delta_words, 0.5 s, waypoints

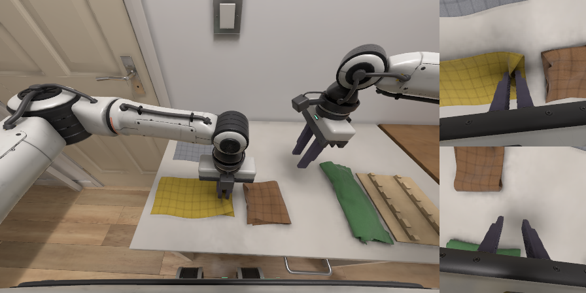R 246 358 275, 0 100 0, 3 0 100, 40. L 12 438 196, -3 100 1, 100 3 -4, 12. Base. Head 0 48. Camera 1260, 0 74 67, 100 0 0

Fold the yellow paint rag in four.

R right 1 near 1 tipaway 0 L right 8 tipaway 0 open 40 B500500500
